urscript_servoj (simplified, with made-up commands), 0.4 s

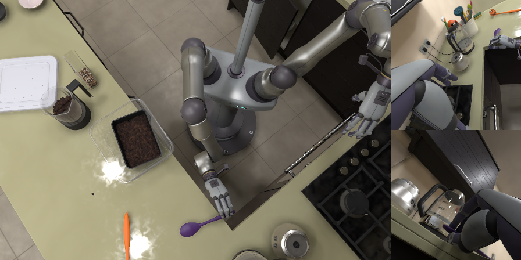R joints -25 69 99 -17 -85 -12, 653 148 15, 74 60 -30, 23 19 95, 3, tips 17 41 137, 23 61 138, 5 61 138, -13 60 134. L joints -11 -27 91 -23 81 1, 235 413 333, 0 0 -100, -100 0 0, 106, tips 17 12 136, 28 -115 137, 6 -116 138, -18 -116 134. Camera 676 12 1228, -25 -8 -96, -31 95 0
right: servoj([-0.4406, 1.2038, 1.7267, -0.2975, -1.4819, -0.2125])
right: rq_move(248)
right: set_thumb([0.017, 0.041, 0.137])
right: set_index([0.023, 0.061, 0.138])
right: set_middle([0.005, 0.061, 0.138])
right: set_ring([-0.013, 0.060, 0.134])
left: servoj([-0.2000, -0.4746, 1.5892, -0.4034, 1.4204, 0.0166])
left: rq_move(0)
left: set_thumb([0.017, 0.012, 0.136])
left: set_index([0.028, -0.115, 0.137])
left: set_middle([0.006, -0.116, 0.138])
left: set_ring([-0.018, -0.116, 0.134])

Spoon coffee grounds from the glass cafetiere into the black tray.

right: servoj([-0.4637, 1.0691, 1.7989, -0.2298, -1.4437, -0.1841])
right: rq_move(255)
right: set_thumb([0.020, 0.072, 0.123])
right: set_index([0.022, 0.043, 0.130])
right: set_middle([0.005, 0.053, 0.133])
right: set_ring([-0.013, 0.055, 0.132])
left: servoj([-0.1990, -0.4745, 1.5890, -0.4028, 1.4201, 0.0159])
